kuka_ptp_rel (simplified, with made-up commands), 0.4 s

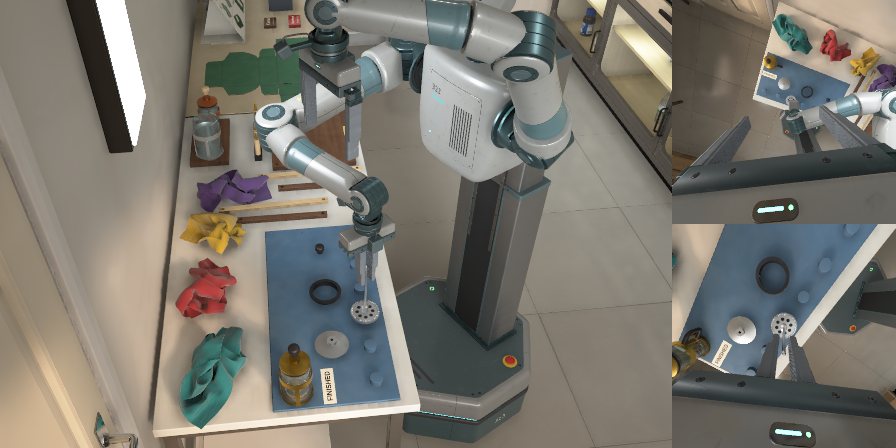R joints 82 3 -92 104 -98 90 14, 465 110 160, 0 -1 -100, -100 4 0, 18. L joints 147 17 -127 70 -36 99 -141, 584 144 647, 0 0 -100, 0 -100 0, 128. Torso joints 734. Base. Camera 1169 1035 1377, -41 -62 -67, -83 56 -1

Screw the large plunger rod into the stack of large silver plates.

R: PTP_REL {A1 1.56, A2 0.04, A3 -1.64, A4 -0.01, A5 1.29, A6 -2.13, A7 -44.28}
